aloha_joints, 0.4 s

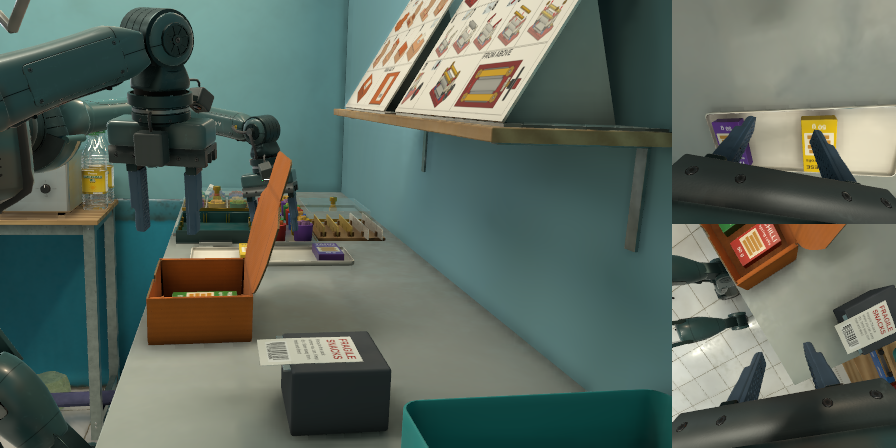R joints 92 48 -71 101 -79 104 -33, 449 -200 213, 0 14 -99, 100 -2 -1, 50. L joints 108 73 -113 99 -90 75 -68, 470 415 87, 16 1 -99, -98 7 -16, 72. Torso joints 322. Base. Camera 706 -924 361, -8 98 -19, 100 9 4
[1.891, 1.267, -1.978, 1.721, -1.572, 1.316, -1.194, 0.66, 1.608, 0.837, -1.231, 1.765, -1.380, 1.811, -0.578, 0.46, 0.322, 0.000, 0.000, 0.000]

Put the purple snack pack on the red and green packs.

[1.775, 1.097, -1.953, 1.286, -1.501, 1.233, -1.243, 0.66, 1.608, 0.837, -1.231, 1.764, -1.380, 1.811, -0.579, 0.46, 0.323, 0.000, 0.000, 0.000]
